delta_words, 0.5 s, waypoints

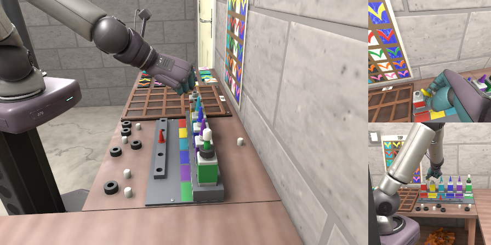R -1 236 655, 27 78 57, 91 0 -42, 1, tips 15 36 124, 16 58 126, 7 45 65, -10 42 57, -22 41 52. Base. Camera 370, -2 47 88, 100 4 0

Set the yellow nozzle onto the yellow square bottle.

R right 9 up 2 near 12 tipaway 12 cw 19 tipright 8 close 1t501507498i501492498m500500500r500499499l501499500 B500500500
